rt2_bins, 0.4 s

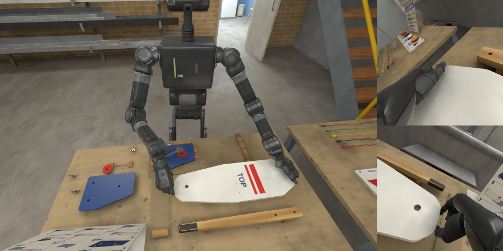R 555 -57 79, -4 23 -97, 99 12 -1, 14, tips 11 28 124, 14 71 126, 6 43 72, -10 41 65, -21 39 58. L 473 495 50, 14 -4 -99, -19 -98 1, 0, tips 66 -94 81, 23 -82 106, 4 -84 111, -14 -79 106, -32 -69 90. Base. Camera 926 22 863, -71 -1 -70, -2 100 0

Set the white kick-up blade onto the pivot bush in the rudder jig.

0 128 128 142 128 128 128 214 128 128 128 128 128 128 128 128 128 128 128 128 128 128 128 128 128 142 126 128 128 255 128 127 127 127 129 127 128 128 128 128 129 128 128 128 129 128 128 128
